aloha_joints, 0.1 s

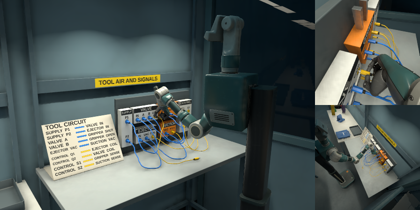R joints 36 4 2 90 -23 -106 109, 635 -280 219, 55 13 -82, -30 -89 -34, 2, tips 16 35 106, 19 58 108, 7 45 63, -10 43 56, -22 42 51. Torso joints 852. Base. Camera -340 1050 661, 58 -79 -21, -81 -59 1
[0.623, 0.077, 0.031, 1.575, -0.399, -1.858, 1.894, 0.02, 0.016, 0.035, 0.106, 0.019, 0.058, 0.108, 0.007, 0.045, 0.063, -0.010, 0.043, 0.056, -0.022, 0.042, 0.051, 0.852, 0.000, 0.000, 0.000]

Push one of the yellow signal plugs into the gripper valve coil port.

[0.629, 0.079, 0.032, 1.565, -0.398, -1.853, 1.893, 0.00, 0.020, 0.047, 0.099, 0.021, 0.044, 0.099, 0.007, 0.045, 0.063, -0.010, 0.044, 0.055, -0.021, 0.042, 0.051, 0.852, 0.000, 0.000, 0.000]
